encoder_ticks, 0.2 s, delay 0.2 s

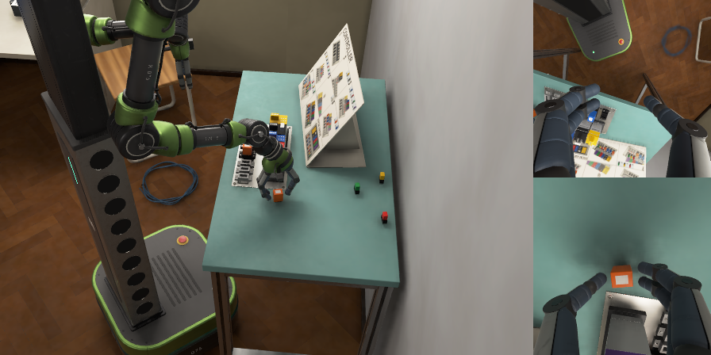R joints 4 -26 98 -30 -40 -146, 319 -292 36, -6 -14 -99, -92 39 0, 43, tips 0 -30 145, 12 30 147, -12 30 147. L joints -39 -31 130 -38 -105 -82, 257 154 200, 2 -7 -100, 40 91 -5, 61, tips 0 39 146, 12 -39 147, -12 -39 147. Torso joints 827. Base. Camera -328 -1217 1303, 37 57 -73, 84 -54 1
2092,1755,3168,1706,1596,383,43,0,-30,145,12,30,147,-12,30,147,1603,1698,3530,1621,859,1118,61,0,39,146,12,-39,147,-12,-39,147,827,0,0,2048

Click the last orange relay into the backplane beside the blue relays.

2092,1755,3168,1707,1596,383,30,0,-24,145,12,22,147,-12,22,147,1603,1698,3530,1621,859,1118,61,0,39,145,12,-38,147,-12,-39,147,827,0,0,2048
